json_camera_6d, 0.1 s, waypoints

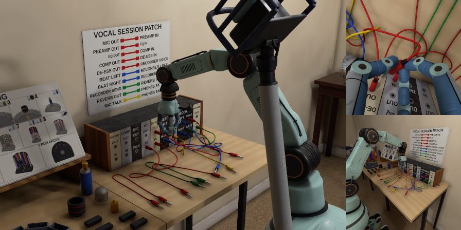R -14 74 1709, 2 94 33, -75 23 -62, 6, tips 0 -17 146, 7 5 144, -5 4 142. Base. Camera 782, 0 -94 -33
{"arm": {"position": [-0.014, 0.074, 1.709], "rotation": [0.660, 0.242, -0.711, -0.751, 0.232, -0.619], "gripper": 0.006, "thumb": [0.000, -0.017, 0.146], "index": [0.007, 0.005, 0.144], "middle": [-0.005, 0.004, 0.142]}, "base": [0.000, 0.000, 0.000]}

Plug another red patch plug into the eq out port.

{"arm": {"position": [-0.056, 0.089, 1.721], "rotation": [0.832, 0.182, -0.524, -0.554, 0.283, -0.783], "gripper": 0.020, "thumb": [0.000, 0.014, 0.127], "index": [-0.020, -0.012, 0.119], "middle": [0.020, -0.012, 0.119]}, "base": [0.000, 0.000, 0.000]}
